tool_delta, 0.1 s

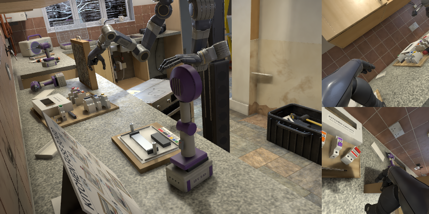R -416 335 1560, 1 95 31, -100 0 1, 40, tips 15 9 124, 15 85 125, 6 43 74, -10 40 66, -21 39 60. L 18 310 1130, -63 77 -11, 76 64 12, 96, tips 15 12 123, 21 -106 124, 4 -106 125, -13 -107 122, -28 -104 102. Base. Camera 1402, -4 37 93, 99 10 0

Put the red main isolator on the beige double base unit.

R500498499500500499501t500500500i500500500m500500500r500500500l500500500 L500501499500500500500 B524506536
